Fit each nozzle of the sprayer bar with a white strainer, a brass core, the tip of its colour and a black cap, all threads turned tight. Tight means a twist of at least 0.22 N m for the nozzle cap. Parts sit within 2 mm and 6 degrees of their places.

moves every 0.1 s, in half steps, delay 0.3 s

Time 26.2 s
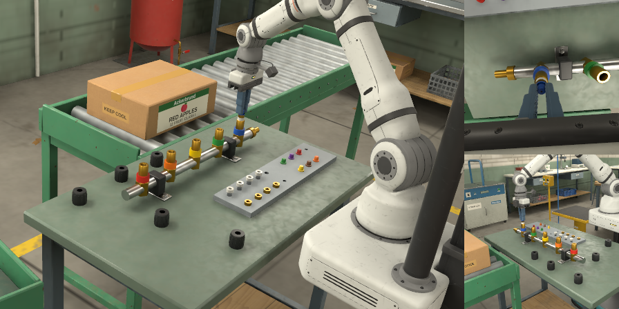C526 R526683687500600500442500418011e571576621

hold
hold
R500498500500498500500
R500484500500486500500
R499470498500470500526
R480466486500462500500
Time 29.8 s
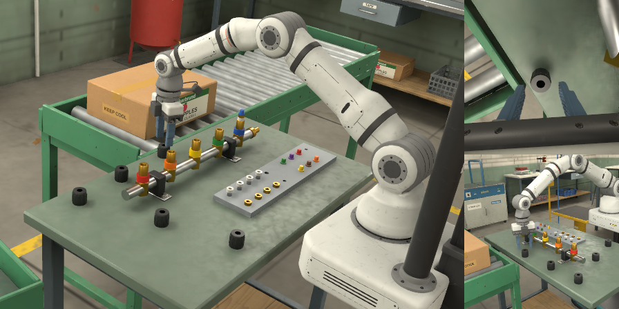C526 R473703664500600500553500415050e539600616

R500534503
R500540503
R500532500
R502520499
R500512500
R500506500
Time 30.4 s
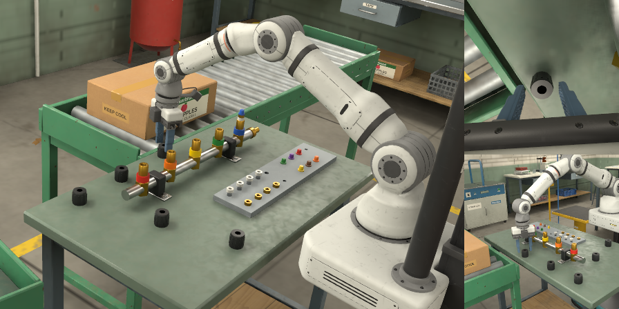C526 R473709665500600500553500415050e538604617

hold
R500500500500500500470
hold
hold
hold
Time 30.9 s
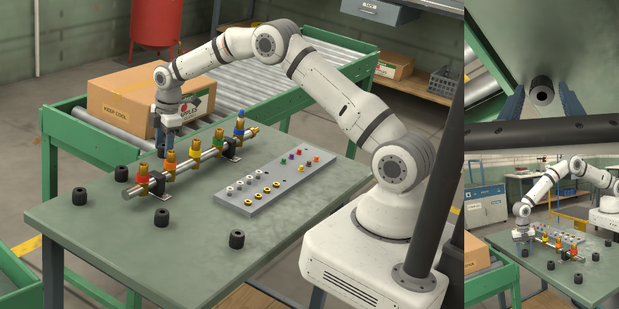C526 R473712665500600500553500415050e537605617

hold
hold
R502496499500498500500
R502482499500486500500
R504462502500472500500
